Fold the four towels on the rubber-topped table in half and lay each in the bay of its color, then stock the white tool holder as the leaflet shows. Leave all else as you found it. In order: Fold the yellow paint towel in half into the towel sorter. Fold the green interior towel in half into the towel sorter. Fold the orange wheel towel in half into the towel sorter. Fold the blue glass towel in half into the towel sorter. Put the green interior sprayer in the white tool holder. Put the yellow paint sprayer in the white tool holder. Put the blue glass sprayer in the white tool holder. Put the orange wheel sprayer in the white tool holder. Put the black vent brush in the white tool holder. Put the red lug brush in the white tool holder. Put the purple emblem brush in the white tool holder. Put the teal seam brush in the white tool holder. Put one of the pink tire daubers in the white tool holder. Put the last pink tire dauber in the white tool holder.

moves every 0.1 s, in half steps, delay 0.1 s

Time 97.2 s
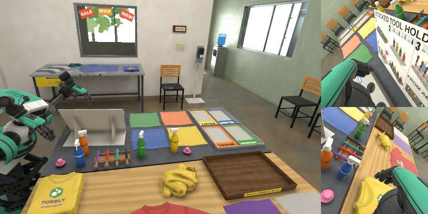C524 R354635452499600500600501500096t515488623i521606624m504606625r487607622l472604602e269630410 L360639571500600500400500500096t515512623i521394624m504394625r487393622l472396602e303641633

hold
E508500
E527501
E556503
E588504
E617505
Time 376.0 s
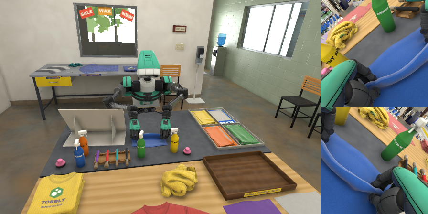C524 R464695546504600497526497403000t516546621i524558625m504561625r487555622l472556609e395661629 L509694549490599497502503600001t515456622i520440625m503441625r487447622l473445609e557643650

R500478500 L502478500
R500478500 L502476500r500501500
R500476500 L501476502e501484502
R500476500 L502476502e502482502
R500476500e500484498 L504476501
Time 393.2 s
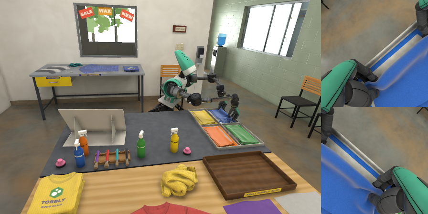C524 R664693629456590498585542532000t517546622i521560626m504558624r487553622l473555609e586652638 L656691674459590485409459500000t512457622i522442626m504441627r487449622l473448609e655635767

Rt502524487i499479492m501491497r500501500l500501500 Lt507472486i498519492m501513494r500499500l500498500
Rt499504498i499490497m501497499r500505500l499505500 L501498502t504492497i498508497m501506497r500495500l500494500
R503498501t497490502i498498499m500501500r500507500l500506500 L503498503t503507501i498499499m500500498r500492500
R504498500t496489502i497499499m500501500l500505500 Lt502507501i497500499m500501498r500494500l500494500e499492503
R505498502t497486502i499502499m500504500r500505500l500505500 L503498503t503511502i498496500m500497499r500493500l500493500
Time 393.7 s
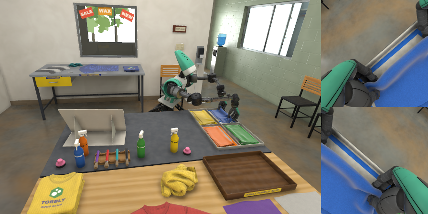C524 R665692629456590499585542532004t517540623i521559626m504559625r487558622l473560609e587651638 L657691674459590485409459500005t513461623i522441625m504441626r487443621l473442609e655635767

R505498502t498490501m500503500 L505498502501498502500t502508501i499497500m500498500r500497500l500495500
R507496501t500493500i500505500m500504500r500505500l500505500 L505496502t501507500i500495500m500495500r500495500l500494500
R507496501t500499500i500503500 L505496502t500502500i501498500m500498500r500498500l500497500
R507496501t501498500i500504500m500504500r500505500l500505500 L508496503t499503500i501495500m500495500r500495500l500495500
R507496501i500503500 L508496503i500497500m500497500
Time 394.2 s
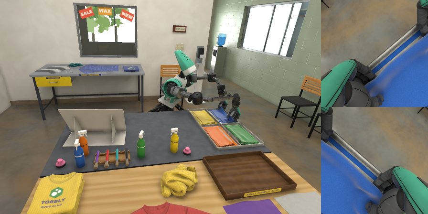C524 R667692630456590499585543532021t515528624i521564625m504564625r487565622l472566609e589650641 L658690674459590485409458499019t516471624i521436625m504437625r487436621l473434609e655634768

R505496502t500496500i500505500m500505500r500504500l500505500 L505498502t500504500i500495500m500495500r500494500l500495500
R505498502t500497500 L505498502
R505496502i500502500 L505496502
R505496502 L505494502
R506496504m500501501 L505496502
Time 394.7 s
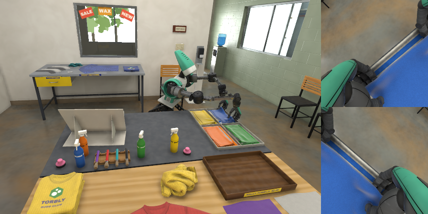C524 R668691630456590499585542532029t515525624i521569625m504569625r487569622l472572609e591648643 L660689675459590485409458499029t515475624i521431625m504431625r487430621l473429609e655634768

R508494503 L505496502
R507494501m500502501 L507494501
R505494502 L507492501
R505492502m500502500 L505492502m500499500
R507490501502500499500 L505490502
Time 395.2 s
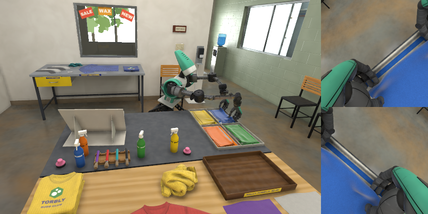C524 R670690630456590499585542532029t515525624i521569625m504568625r487569622l472572609e593647646 L662688675459590485409458499029t515475624i521431625m504431625r487430621l473429609e655634768

R507486501m500502500 L507488501
R506484504501500497500m501500500 L507486501501500497500
R505484502m500499500 L505484502
R504482500501500497500 L503482501501500497500
R503480503500500496500 L503480501501500497500
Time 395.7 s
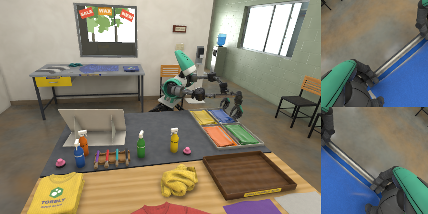C524 R672686630457590500585541532030t515524624i521569625m504570625r487569622l472572609e596643650 L664685675460590486409459498030t515475624i521431625m504431625r487430621l473429609e655633768

R501478502 L503478501500500496500
R497474499500500496500 L500474500501500493500
R496468500503500492500 L496468500503500492500
R491464495503500488500 L490462498504500489500
R489458494504500485500 L488458497502500486500e490470493
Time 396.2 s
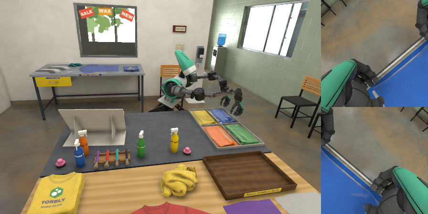C524 R672679631462593500588535533030t515524624i521569625m504569625r487569622l472572609e594642646 L664678676465593487407464498030t515475624i521431625m504431625r487430621l473429609e654629768

R487454495504500485500 L486456498504502485500e487462495
R485454496504500485500e464500461 L485456500504502485500e488466492
R485458496504500485500e466498465 L487458500504500485500
R488464497503502488500 L488462499502500486500
R490474498502502490500 L490474498502500490500
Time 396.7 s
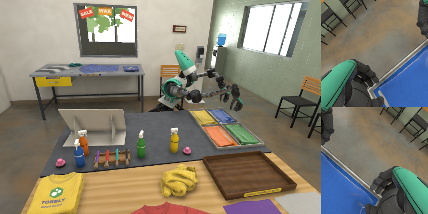C524 R669668629476597503592522533030t515524624i521569625m504569625r487569622l472572609e584643636 L661667675479597489402478498030t515475624i521431625m504431625r487430621l473429609e651621766

R495482498503500492500 L495484498502500495500
L497492499501500497500
R500498500
hold
hold
hold
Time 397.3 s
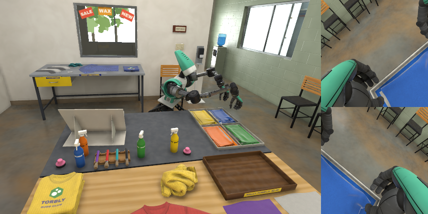C524 R669665629480598504593517533030t515524624i521569625m504569625r487569622l472572609e581644633 L660664675483598490402482498030t515475624i521431625m504431625r487430621l473429609e649618765

hold
R497502499 L497502499
R493506499499500503500 L493506499499500503500
R487512495498500505500 L488512497500500504500
R482518495499500507500 L482516495498500505500
R478522495499500507500 L477522493499500507500
R474526492497500508500 L474526492499500507500
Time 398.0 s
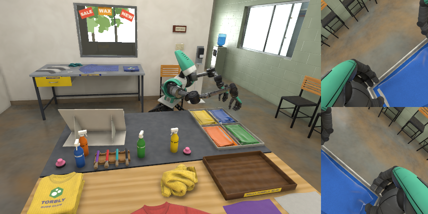C524 R666668628477597503592520533030t515524624i521569625m504569625r487569622l472572609e579645632 L657666674480597489402480498030t515475624i521431625m504431625r487430621l473429609e649620765

R472530491498500510500 L472530493497500508500
R472532491498500510500 L472532491498500510500
R472532491498500510500 L472532491498500510500
R472532493498500510500 L472532491498500510500
R474530492499500507500 L475532494497500508500
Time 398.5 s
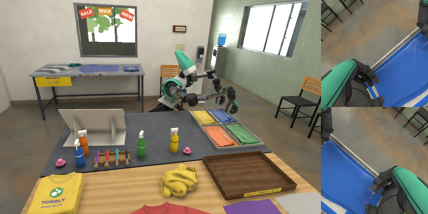C524 R658676626469595502590529533030t515524624i521569625m504569625r487569622l472572609e575649629 L650674672472595488404472498030t515475624i521431625m504431625r487430621l473429609e651624763

R477530493498500505500 L478530495499500507500e500506496
R482526495498500505500 L482528495500500504500e499506494
R486524498 L485522496499500503500
R490522498 L490522498
R493520499 L493520499
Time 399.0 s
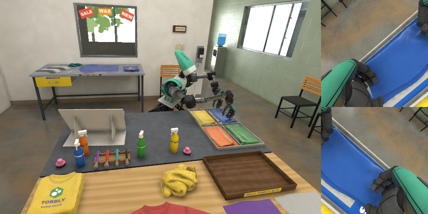C524 R652684625464593500588534532030t515524624i521569625m504569625r487569622l472572609e570653627 L644682671467593487406466498030t515475624i521431625m504431625r487430621l473429609e651628762

R494520501 L494520501
R495520498 L496520500
R495518498 L496520500
R496518500 L495518498
R497516499 L496516500
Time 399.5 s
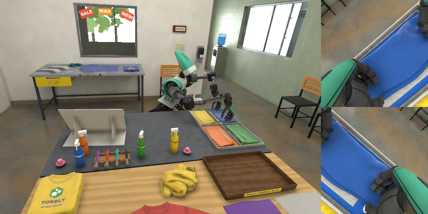C524 R651689625464593500588534532030t515524624i521569625m504569625r487569622l472572609e568656626 L643688671467593487406466498030t515475624i521431625m504431625r487430621l473429609e651630761

R497514499 L497514499
R498510501 L498510501
R498506501 L498506501
hold
hold
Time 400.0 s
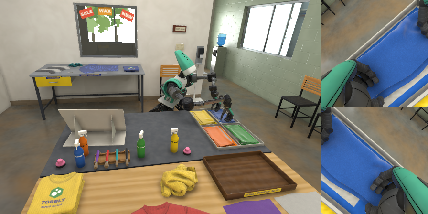C524 R650693625464593500588534532029t515524624i521569625m504569625r487569622l472572609e567658625 L642691670467593487406466498029t515475624i521431625m504431625r487430621l473429609e652632761

hold
Rm500501500 Lm500500501
R497500499 L497500499
R496500500
R495500498 L495500498
R493500499 L493500499
R493502499e491494495 L493502499
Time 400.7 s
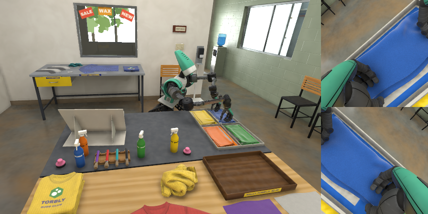C524 R649693624464593500588534532030t515524624i521569625m504569625r487569622l472572609e566658625 L641691670467593487406466498029t515475624i521431625m504431626r487430621l473429609e651632760

R492502497i501500501 L493502499
R492500497m500501501 L490502498
R493502499 L492502497m501499500
R493502499 L493502499
R493502499 L493502499
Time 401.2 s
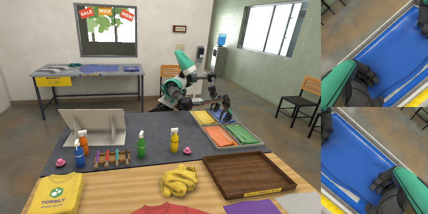C524 R648693624464593500589534532030t515524624i522569626m504570625r487569622l472572609e564657624 L639691670467593487406466498029t515475624i521431625m504431625r487430621l473429609e651632759

R493502499i500500499 Lm500499500
R495502498 L495500498
Ri499500499
hold
L500502500m499499501
Ri500501500
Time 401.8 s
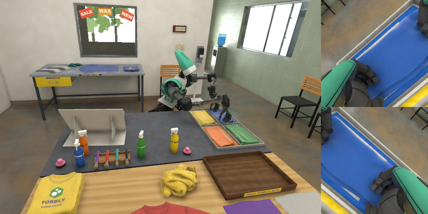C524 R646693624464593500589534532030t515524624i521569625m504569625r487569622l472572609e563657624 L638691670467593487406466498029t515475624i521431625m504431625r487430621l473429609e651632759

Lr500501501
Ri500501501
R500498500
R500496500
R500496500 Lr500500499
R503494501 Li499500501
R504496500i500499500
R507498501m501500500 Lm500498501r501499500
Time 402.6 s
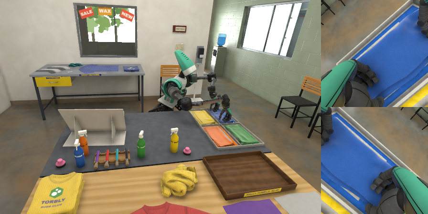C524 R647692624464593500588534532030t515524624i521570626m504570626r487569622l472572609e563657624 L638691670467593487406466498029t515475624i521431626m504431625r487431621l473429609e651632759

R510500502m500499500 Li500499500
R512500501
R514500502 Lr500499500
R517500503 Li501499499
R519500502 Lm500498500r499499500
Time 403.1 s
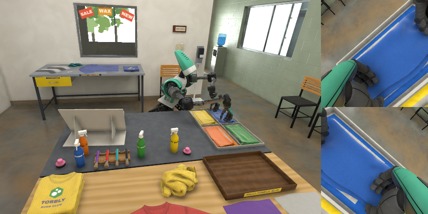C524 R649692624464593500588534532029t515524624i521569626m504569626r487569622l472572609e566657625 L638691670467593487406466498029t515475624i520431626m504431625r488430621l473429609e651632759

R519500502
R517498503
R517498503m500501500
R517500503 Li500500501r500500501
R514500502
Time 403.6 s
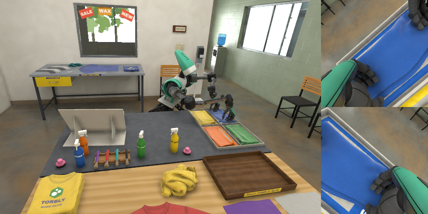C524 R654692625464593500588534532029t515524624i521569626m504569626r487569622l472572609e571656627 L638691670467593487406466498030t515475624i521430625m504431625r487430621l473429609e651632759

R515500504
R517500503
R517500503 Lm500498501
R515498504
R515498504
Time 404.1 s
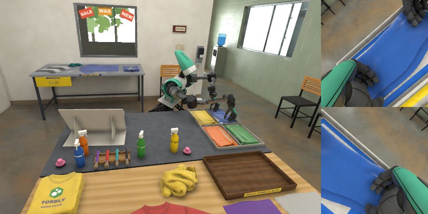C524 R659692625464593500588534532029t515524624i521569626m504569625r487569622l472572609e576655630 L638691670467593487406466498030t515475624i521431626m504431625r487430622l473429609e651632759

R512500503
R508500503 Lr500500499
R505498502 Li500500499
R503492501 Lm500498501
R500488500
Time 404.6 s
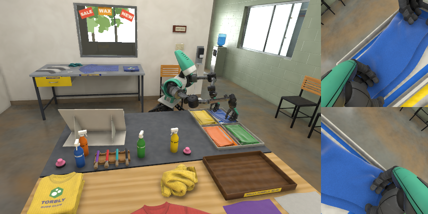C524 R662692626464593500588534532029t515524624i521569626m504569625r487569622l472572609e579654632 L638691670467593487406466498029t515475624i521431625m504431625r488430621l473429609e651632759

R499478498
R499470498 Li499500500
R498466501 Lm500498502
R498466501 Li500500501
R498466501 Li500500501
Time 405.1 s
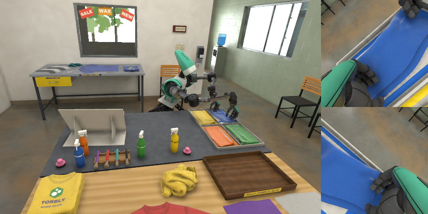C524 R662686626464593500589534532029t515524624i521569626m504569626r487569622l472572609e579651632 L638691670467593487406466498029t515475624i521431625m504431625r488430621l473429609e651632759

R500468500
R500476500 Lm500498500
R500484500
hold
hold
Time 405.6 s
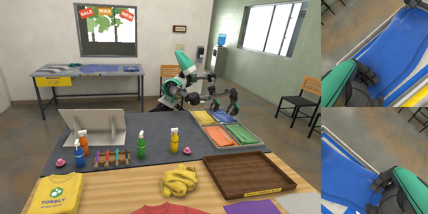C524 R661678626464593500588534532029t515524624i521569626m504569626r487569622l472572609e580648633 L638691670467593487406466498029t515475624i521431626m504431626r488430621l473429609e651632759

hold
R500500500501500497500t500499500i500502500m500501500r500502500l500501500 Li501499500
R501502502503500492500t500498500i500503500m500502500r500503500l500502500
R503504501504500485500t500498500
R503506503503500479500t500498500m500502500l500502500 Lm500497501
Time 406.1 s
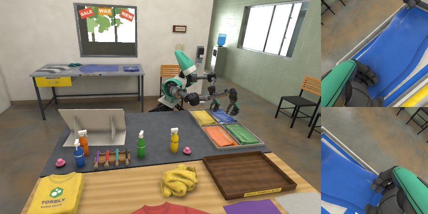C524 R662679626468595501590530533033t515523624i521571626m504571626r487572622l472573609e579649632 L638691670467593487406466498029t515475624i521431626m504431625r488430621l473429609e651632759

R505510502505500473500t500498500i500501500m500502500r500501500l500502500e458524471
R505512502508500470500t500498500i500502500r500502500
R506514504508500470500t500498500m500502500l500502500
R508514503508500470500t500498500i500502500r500502500 Lr500500501
R505514502507500472500t500498500i500502500m500502500r500502500l500502500
